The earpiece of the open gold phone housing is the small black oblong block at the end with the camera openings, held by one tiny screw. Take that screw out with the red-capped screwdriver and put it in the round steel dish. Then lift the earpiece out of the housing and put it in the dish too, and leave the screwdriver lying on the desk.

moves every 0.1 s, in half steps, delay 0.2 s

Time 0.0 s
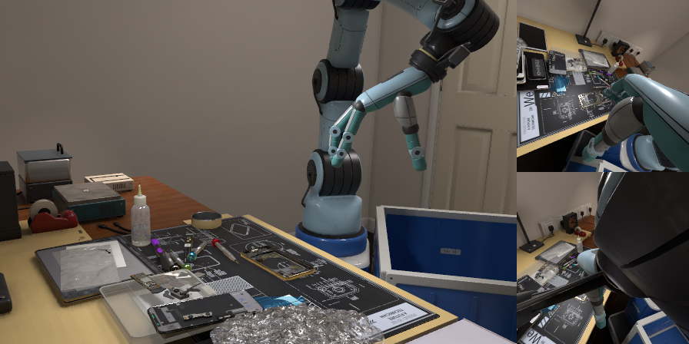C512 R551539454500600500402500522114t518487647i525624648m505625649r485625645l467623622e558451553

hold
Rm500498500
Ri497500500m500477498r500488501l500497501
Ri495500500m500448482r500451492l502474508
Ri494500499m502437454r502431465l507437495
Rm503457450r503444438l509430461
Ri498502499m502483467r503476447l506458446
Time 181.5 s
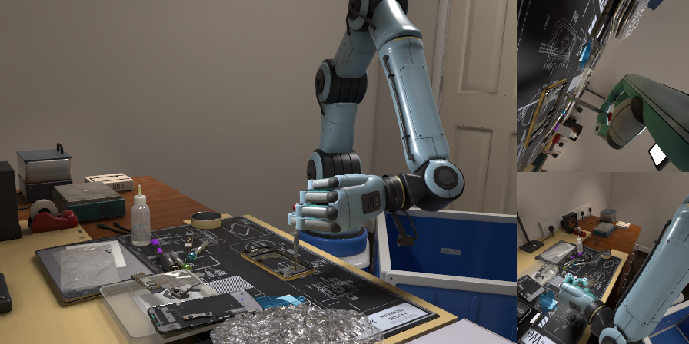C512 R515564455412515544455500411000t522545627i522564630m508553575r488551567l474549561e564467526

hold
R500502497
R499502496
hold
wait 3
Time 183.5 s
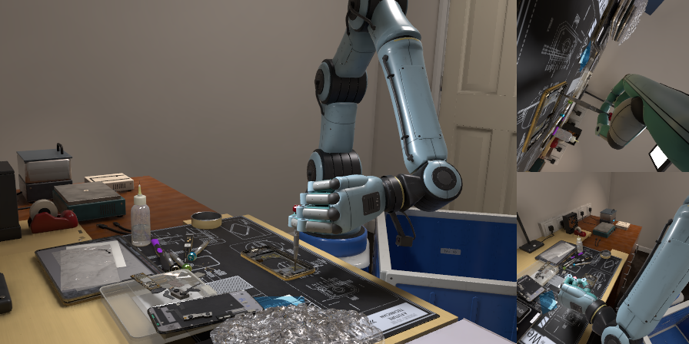C512 R515565455409516539460500408000t521545627i522564630m508553575r488551567l474549561e564467526

R501504507500452500500
R498504507499450499500
R498502507499452499500
R500502506500452500500
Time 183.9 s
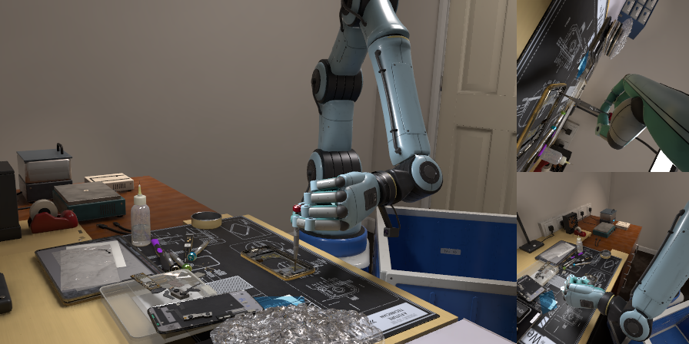C512 R515565454402516514485499401000t521545627i522564630m508553575r488551567l474549561e561464537

R500504506500452500500
R501504504500450500500
R498504504500450500500
R498504504501450499500
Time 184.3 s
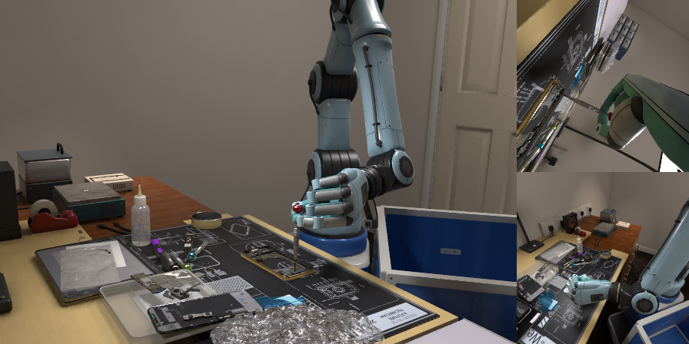C512 R515565453402516486514499401000t521545627i522564630m508553575r488551567l474549561e557461549

R497504506501452499500
R498502507500452500500
R498504504500452500500
R498504504500450500500
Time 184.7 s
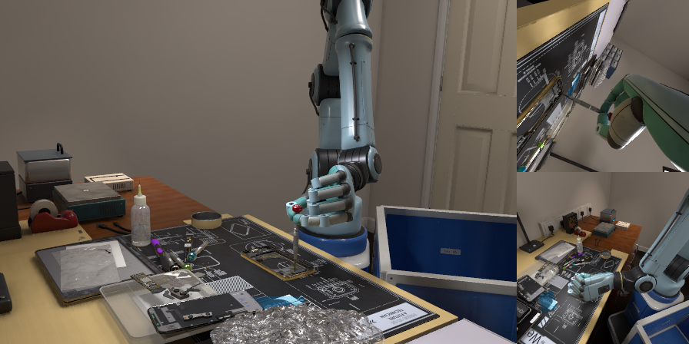C512 R515565452410516459542499409000t521545627i522564630m508553575r488551567l474549561e553459560

R497504503501452499500
R498504504501466499500
hold
R500504503
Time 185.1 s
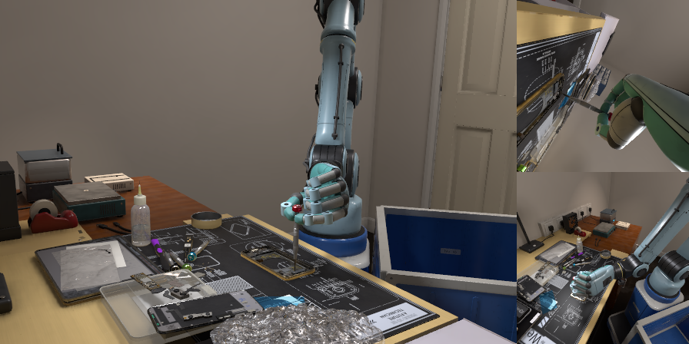C512 R515564451426516435566498424000t521545627i522564630m508553575r488551567l474549561e551460568

hold
hold
hold
R501502501
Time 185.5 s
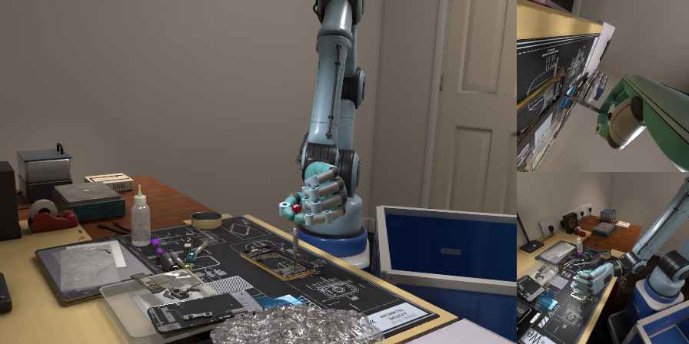C512 R515565452429517432569498427000t521545627i522564630m508553575r488551567l474549561e551460568

R501498501
hold
R500500500
hold
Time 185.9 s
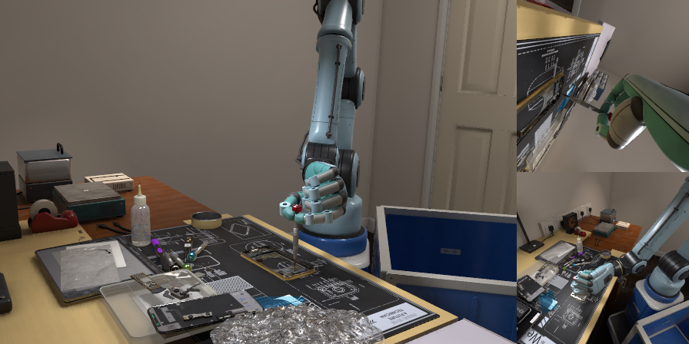C512 R515564452429517432569498427000t521545627i522564630m508553575r488551567l474549561e551460569

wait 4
R500498500
hold
R501498499
hold
R501500499
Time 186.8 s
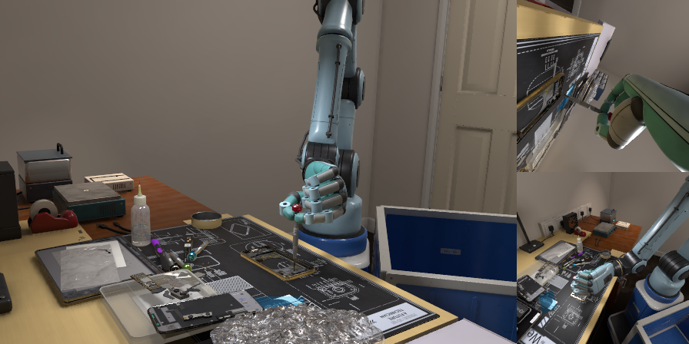C512 R515564452429517432569499427000t521545627i522564630m508553575r488551567l474549561e551459569

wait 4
R501500499
hold
hold
hold
